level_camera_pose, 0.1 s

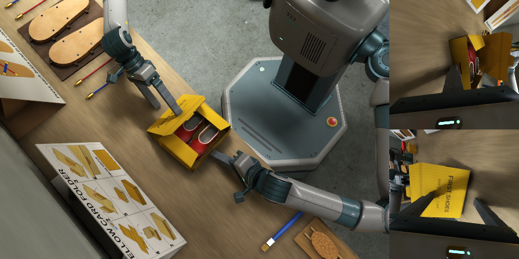R -82 1350 604, 52 72 -46, -53 69 48, 128. L 72 1396 462, -60 57 55, -42 -82 39, 0. Base. Camera 1414, 0 93 37, 100 -1 0
R479837401552572454447569548128 L518849366440557555458418539000 B500500500

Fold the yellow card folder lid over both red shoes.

R481837399552572454447569548128
